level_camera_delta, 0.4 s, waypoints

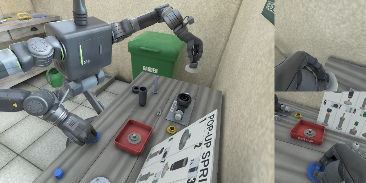R -166 489 389, 21 92 32, 83 0 -56, 2, tips 15 33 125, 16 56 126, 7 43 74, -10 40 66, -22 39 59. L 304 315 739, 13 92 -37, -94 0 -34, 18, tips 15 -28 124, 21 -61 126, 4 -61 126, -12 -55 122, -28 -56 109. Base. Camera 511, 1 58 81, 100 -2 0

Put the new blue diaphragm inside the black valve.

R500490500499500500498t502515496i502489496m500500495r500500495l501501496 L500500500500500500485t502486496i499511496m500504498r500499500l500499500
